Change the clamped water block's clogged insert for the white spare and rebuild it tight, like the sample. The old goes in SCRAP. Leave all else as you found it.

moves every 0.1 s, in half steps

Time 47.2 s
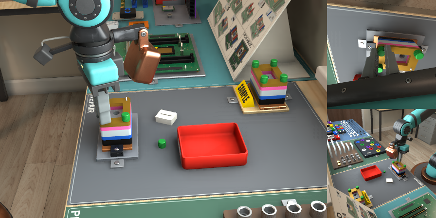C532 R464606415500600500452500588014

R496498498500356500500
R497498497500356500500
R497498500500358500500
R497498499500358500500
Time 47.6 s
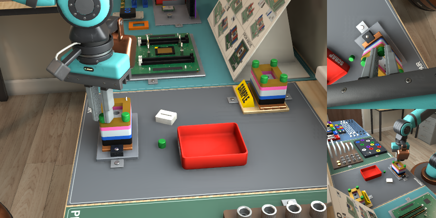C532 R464605415500600500403500525014

R498498499498358500500
R498498498498358502500
R498498498500358502500
R498498499499358502500
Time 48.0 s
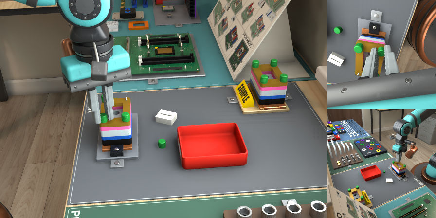C532 R464605415500600500416500446014

R498498499500364500500
R499498499500402500500
R499498498500446500500
hold
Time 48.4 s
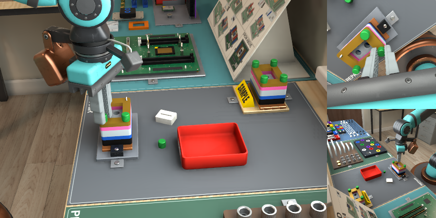C532 R464605415500600500462500407014

R497498499
hold
hold
R497498499500546500510
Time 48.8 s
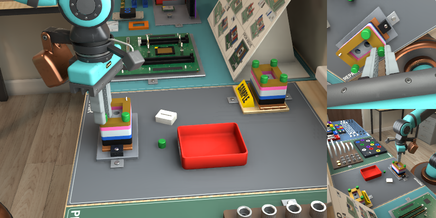C532 R464605415500600500465500406014

R497498499500592500508
R497498499500628500500
R497498499499638498500
R499498499500642500500
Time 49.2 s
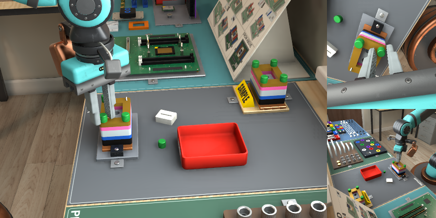C532 R464606415500600500418500443022

R498498499500642500500
R498498499500642500500
R498498500500642500500
R498496500500642500500
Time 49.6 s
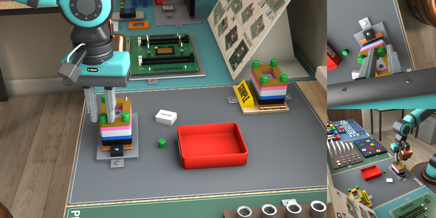C532 R464606415499600500401499511022

R498496500500644498500
R498498501499644498500
R497498500499642498500
R497498500500642500500
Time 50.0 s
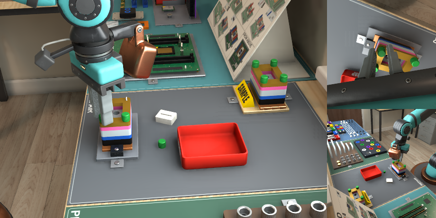C532 R464606415500600500441500580022

R498498499500642500500
R498498499500642500500
R498498500500642500500
R498498500500642500500
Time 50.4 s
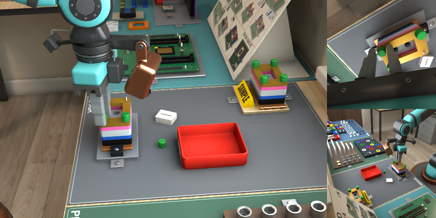C532 R464606415500600500528500596022

R498498501500644500500
R498498501500644500500
R499496498500644500500
R498496499498642499500
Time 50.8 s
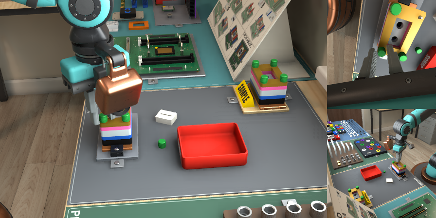C532 R464606415500600501590500544022

R498498499498642499500
R498498499500642500500
R498498500500642500500
R498498500500642500500
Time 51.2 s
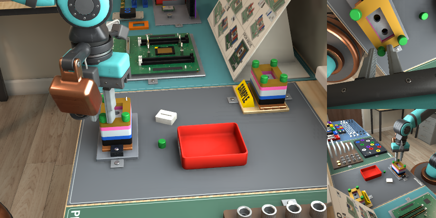C532 R464606415501600500597499475022

R498498501501636502500
R498498501501598502500
hold
R498498499
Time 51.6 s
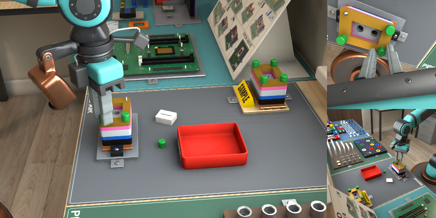C532 R464606415500600500556500417022

R498498499500504500500
hold
hold
R498496499500454500478
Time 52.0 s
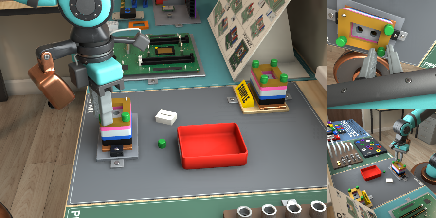C532 R464606415500600500554500416022

R498496499500408500500
R498498499500374500500
R499498499500362500500
R497498499502358499500
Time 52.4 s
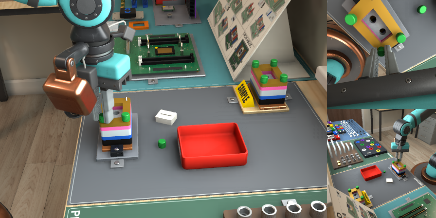C532 R464606415499600500596501471014

R497498499501358497500
R498498500500358498500
R498498500500358498500
R498496500500358500500
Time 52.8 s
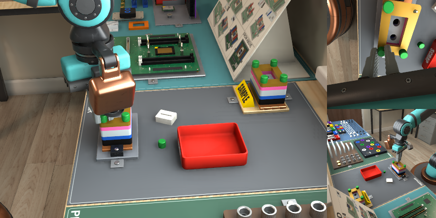C532 R464605415500600500587500550014

R498496499500356500500
R498496499500356500500
R497496500500358500500
R497496499500358500500
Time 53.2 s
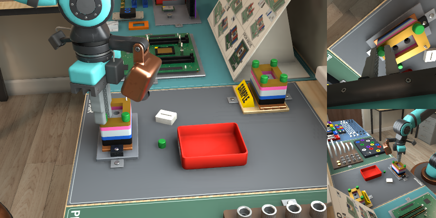C532 R464605415500600500532500595014

R497496499500358500500
R498496498500358500500
R496496498500358500500
R496496499500358500500
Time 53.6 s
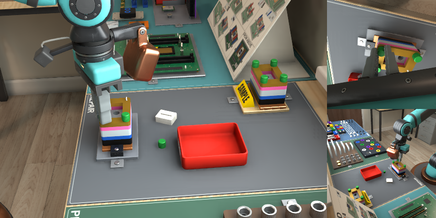C532 R464605415500600500453500588014

R496496498500356500500
R497496497500356500500
R496496498500356500500
R497496499500358500500
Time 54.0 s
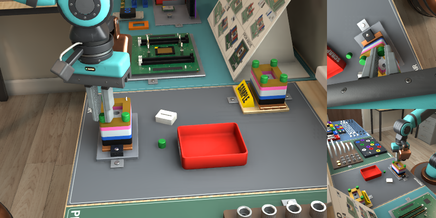C532 R464605415500600500401500515014

R498496499500358502500
R498496498500358502500
R498496498500358500500
R499496497500358500500
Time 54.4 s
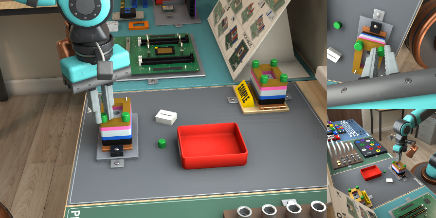C532 R464605415500600500422500438014

R498496499500364500500
R499496499499402499500
hold
hold
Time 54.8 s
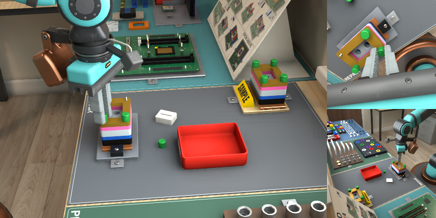C532 R464605415500600500463500407014

hold
R499496498500498500500
hold
hold
hold
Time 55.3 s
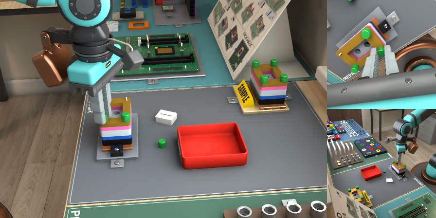C532 R464605415500600500464500407014

R497498499
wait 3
R497498499500542500510
R499496498500584500509
R499496498500620500500
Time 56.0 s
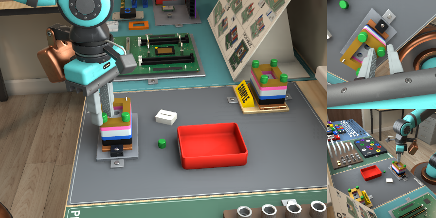C532 R464605415500600500448500415023

R499496498500634500500
R497498500500640500500
R497498500500642500500
R497498501500642500500
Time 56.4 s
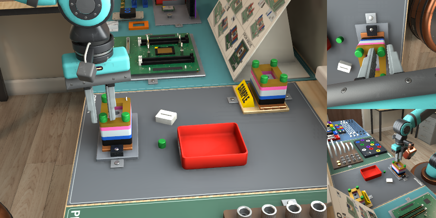C532 R464605415500600500401500487023

R498498500500642500500
R498498500500642500500
R498498498500642500500
R497498499499642498500
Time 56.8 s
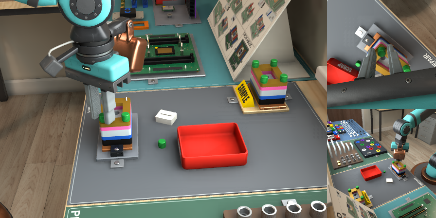C532 R464605415499600500423499563023

R497496499499642498500
R497496500499642499500
R500498500500642500500
R500498500500642500500
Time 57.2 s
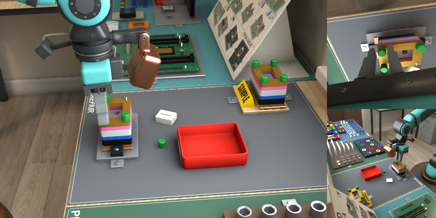C532 R464605415500600500494500600023

R498498500500644500500
R498498500500644500500
R498498500500642500500
R498498501500642500500
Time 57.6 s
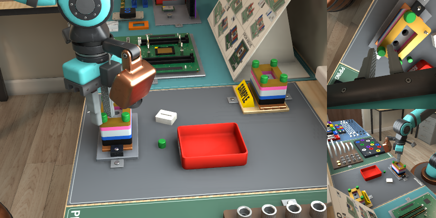C532 R464605415500600500569500573023

R497498500500642500500
R498498499498642499500
R498498499498642499500
R498498499500642500500
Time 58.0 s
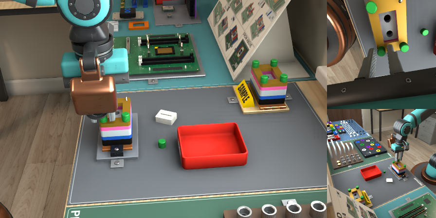C532 R464605415500600500600500509023

R498496500500644500500
R498496500500644500500
R498498501500640500500
R497498499501606502500
